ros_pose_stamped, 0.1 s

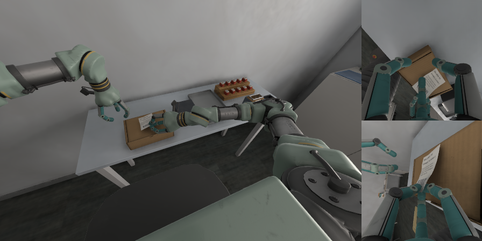R 489 -31 107, 48 76 -44, -34 -30 -89, 0, tips 0 -9 146, 6 3 146, -6 3 146. L 563 104 155, 7 0 -100, 100 1 7, 50, tips 0 33 147, 29 -16 147, -29 -16 147. Base. Head -20 48. Camera 100 -29 546, 62 -23 -75, -35 -94 0
right_pose: {position: {x: 0.4892, y: -0.0313, z: 0.1067}, orientation: {x: -0.798, y: 0.289, z: -0.117, w: 0.516}}
right_gripper: {position: 0.0000}
right_thumb: {thumb_x: 0.0000, thumb_y: -0.0089, thumb_z: 0.1460}
right_index: {index_x: 0.0058, index_y: 0.0030, index_z: 0.1462}
right_middle: {middle_x: -0.0056, middle_y: 0.0029, middle_z: 0.1464}
left_pose: {position: {x: 0.5626, y: 0.1038, z: 0.1551}, orientation: {x: 0.703, y: 0.710, z: 0.026, w: 0.024}}
left_gripper: {position: 0.0503}
left_thumb: {thumb_x: 0.0000, thumb_y: 0.0332, thumb_z: 0.1468}
left_index: {index_x: 0.0287, index_y: -0.0165, index_z: 0.1466}
left_middle: {middle_x: -0.0290, middle_y: -0.0161, middle_z: 0.1468}
base: {forward: 0.0000, left: 0.0000, turn_left: 0.000}
head: {pan: -0.356, tilt: 0.837}

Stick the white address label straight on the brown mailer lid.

right_pose: {position: {x: 0.4888, y: -0.0313, z: 0.1068}, orientation: {x: -0.798, y: 0.289, z: -0.117, w: 0.516}}
right_gripper: {position: 0.0001}
right_thumb: {thumb_x: 0.0000, thumb_y: 0.0002, thumb_z: 0.1412}
right_index: {index_x: -0.0077, index_y: -0.0045, index_z: 0.1377}
right_middle: {middle_x: 0.0074, middle_y: -0.0040, middle_z: 0.1379}
left_pose: {position: {x: 0.5627, y: 0.1039, z: 0.1553}, orientation: {x: 0.703, y: 0.710, z: 0.026, w: 0.025}}
left_gripper: {position: 0.0507}
left_thumb: {thumb_x: 0.0000, thumb_y: 0.0334, thumb_z: 0.1467}
left_index: {index_x: 0.0288, index_y: -0.0165, index_z: 0.1465}
left_middle: {middle_x: -0.0288, middle_y: -0.0153, middle_z: 0.1469}
base: {forward: 0.0001, left: 0.0000, turn_left: 0.000}
